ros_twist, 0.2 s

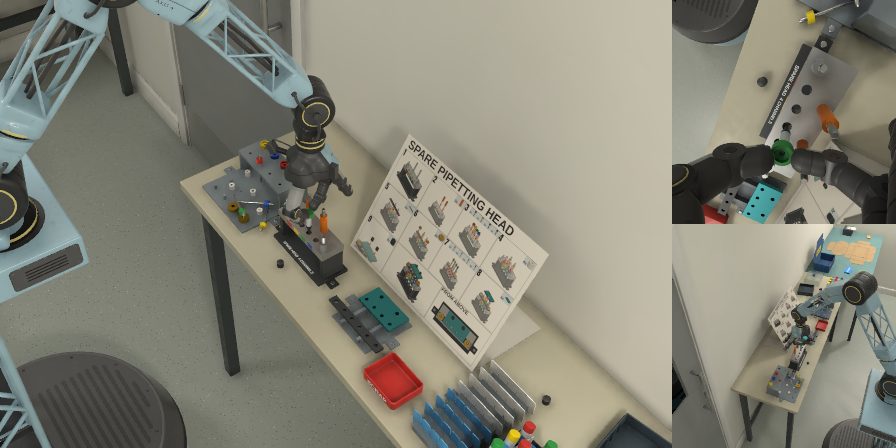R 622 -227 150, -7 -6 -100, 92 39 -9, 14, tips 0 -21 158, 30 106 172, 0 16 160, -30 109 170. Base. Camera -86 -1351 1509, 39 57 -72, 82 -57 0

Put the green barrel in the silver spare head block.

twist: {linear: {x: 0.003, y: 0.002, z: -0.052}, angular: {x: 0.00, y: 0.00, z: 0.00}}
gripper: {position: 0.000}
thumb: {thumb_x: 0.000, thumb_y: 0.000, thumb_z: 0.000}
index: {index_x: 0.000, index_y: 0.000, index_z: 0.000}
middle: {middle_x: 0.000, middle_y: 0.000, middle_z: 0.000}
ring: {ring_x: 0.000, ring_y: 0.000, ring_z: 0.000}
cmd_vel: {linear: {x: 0.000, y: 0.000}, angular: {z: 0.00}}
